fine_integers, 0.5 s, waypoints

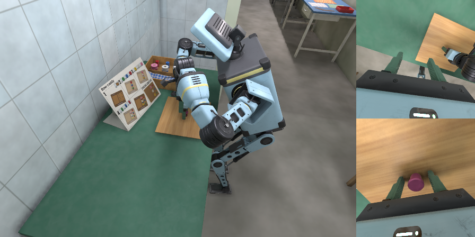R 366 59 27, -2 0 -100, -11 -99 0, 62. L 382 286 283, 0 1 -100, 1 -100 -1, 65. Base. Camera 351 1052 912, 4 -73 -68, -100 -9 3
36567,5889,2661,-31344,1754,259,6237,38195,28561,28331,-31346,-174,-69,6463,0,0,0

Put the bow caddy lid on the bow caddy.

36566,5888,2660,-31340,1756,257,2541,38192,28563,28333,-31346,-175,-70,6463,0,2,0
